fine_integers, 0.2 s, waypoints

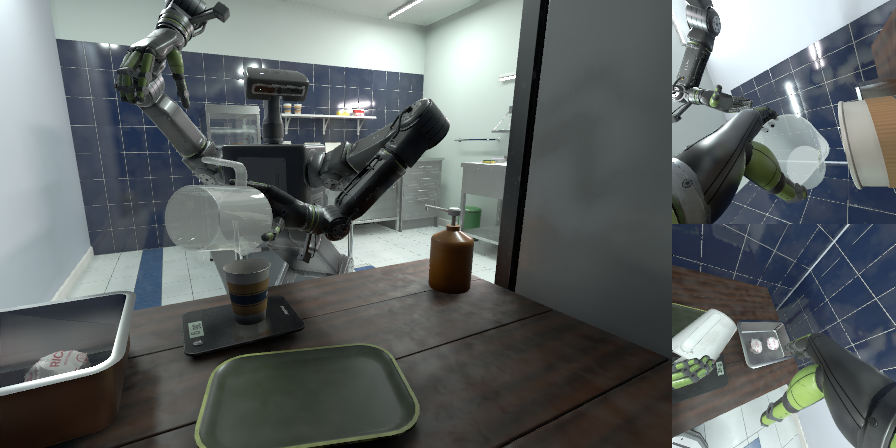R 454 10 1172, 0 0 -100, 100 0 0, 96, tips 15 -12 123, 21 106 124, 4 106 125, -13 107 122, -28 104 102. L 472 185 950, 100 -6 2, 6 89 -46, 96, tips 16 10 122, 22 -118 116, 4 -115 120, -12 -111 119, -28 -109 99. Camera 1011 562 1087, -92 -33 -22, -34 94 0
45413,996,117186,-22201,-22220,47,9600,1493,-1202,12307,2112,10563,12425,394,10631,12533,-1255,10666,12163,-2815,10435,10224,47200,18455,94980,-3209,15358,-4249,9600,1586,963,12234,2152,-11754,11577,444,-11502,12042,-1216,-11087,11894,-2815,-10923,9895

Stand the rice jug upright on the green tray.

45363,991,117213,-22203,-22218,21,9600,1492,-1200,12307,2113,10562,12425,393,10631,12533,-1256,10666,12164,-2815,10434,10224,49518,18827,95565,-4157,18134,-3896,9600,1344,-2460,12333,2120,-9376,12270,410,-9412,12330,-1095,-10451,12081,-2816,-11062,9736
